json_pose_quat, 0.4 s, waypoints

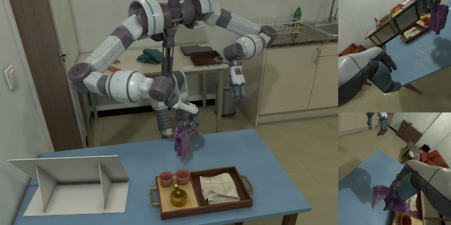R 567 -357 211, -1 0 -100, 49 87 -1, 0, tips 21 41 153, 29 60 154, 5 62 154. L 496 48 204, 0 0 -100, -90 43 0, 46, tips 21 -25 153, 30 -91 155, 6 -91 154. Base. Camera 1432 -1080 944, -70 51 -50, 60 80 -4
{"right": {"position": [0.567, -0.357, 0.211], "rotation": [0.007, -0.256, -0.967, 0.002], "gripper": 0.000, "thumb": [0.021, 0.041, 0.153], "index": [0.029, 0.060, 0.154], "middle": [0.005, 0.062, 0.154]}, "left": {"position": [0.496, 0.048, 0.204], "rotation": [0.000, 0.535, -0.845, -0.001], "gripper": 0.046, "thumb": [0.021, -0.025, 0.153], "index": [0.030, -0.091, 0.155], "middle": [0.006, -0.091, 0.154]}, "base": [0.000, 0.000, 0.000]}

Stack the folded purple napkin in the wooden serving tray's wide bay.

{"right": {"position": [0.723, -0.328, 0.227], "rotation": [0.005, -0.254, -0.967, 0.006], "thumb": [0.023, 0.061, 0.147], "index": [0.029, 0.051, 0.150], "middle": [0.006, 0.056, 0.151]}, "left": {"rotation": [0.001, 0.535, -0.845, 0.000], "gripper": 0.045, "middle": [0.006, -0.091, 0.155]}}
